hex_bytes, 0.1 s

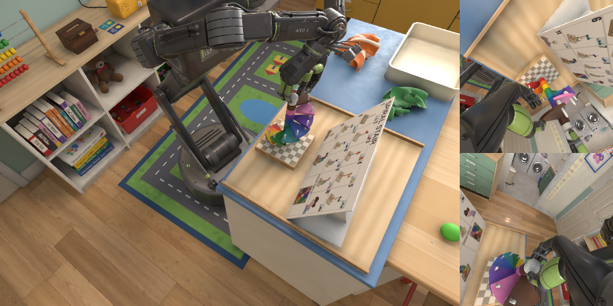R 157 671 638, 0 100 -1, -86 0 -51, 24, tips 15 27 124, 24 65 125, 6 65 125, -10 43 56, -22 42 51. L 208 728 732, -64 0 -77, 0 -100 0, 29, tips 15 -25 125, 24 -69 126, 6 -69 125, -10 -40 66, -21 -39 60. Base. Camera 1713, -5 84 54, 100 6 0

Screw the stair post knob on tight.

7FF80180F7F88087C8E507EB7BE80A80883580B7FA82780C800800800800800800800800800800800800B25800800800800800800800800800800800800800800800800800800
